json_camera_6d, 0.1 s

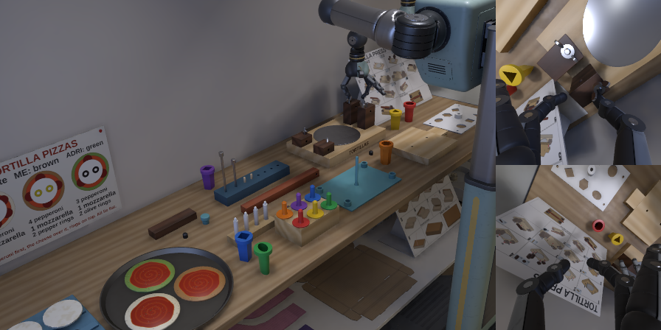R 652 -512 2189, 8 88 47, -15 47 -87, 25, tips 0 -22 144, 23 101 131, 0 21 146, -23 98 133. L 439 -282 2143, 9 88 47, -99 5 9, 39, tips 0 32 146, 23 -103 129, 0 -25 147, -23 -103 129. Base. Camera 949, -8 -88 -47
{"right": {"position": [0.652, -0.512, 2.189], "rotation": [0.986, -0.001, -0.168, -0.147, 0.475, -0.868], "gripper": 0.025, "thumb": [0.000, -0.022, 0.144], "index": [0.023, 0.101, 0.131], "middle": [0.000, 0.021, 0.146], "ring": [-0.023, 0.098, 0.133]}, "left": {"position": [0.439, -0.282, 2.143], "rotation": [-0.060, 0.479, -0.876, -0.994, 0.048, 0.094], "gripper": 0.039, "thumb": [0.000, 0.032, 0.146], "index": [0.023, -0.103, 0.129], "middle": [0.000, -0.025, 0.147], "ring": [-0.023, -0.103, 0.129]}, "base": [0.000, 0.000, 0.000]}

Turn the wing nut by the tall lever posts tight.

{"right": {"position": [0.652, -0.512, 2.188], "rotation": [0.986, 0.000, -0.168, -0.147, 0.477, -0.867], "gripper": 0.026, "thumb": [0.000, -0.022, 0.145], "index": [0.023, 0.104, 0.129], "middle": [0.000, 0.021, 0.146], "ring": [-0.023, 0.102, 0.129]}, "left": {"position": [0.451, -0.276, 2.131], "rotation": [-0.062, 0.481, -0.875, -0.994, 0.049, 0.098], "gripper": 0.035, "thumb": [0.000, 0.028, 0.145], "index": [0.023, -0.103, 0.129], "middle": [0.000, -0.025, 0.147], "ring": [-0.023, -0.102, 0.129]}, "base": [0.000, 0.000, -0.001]}
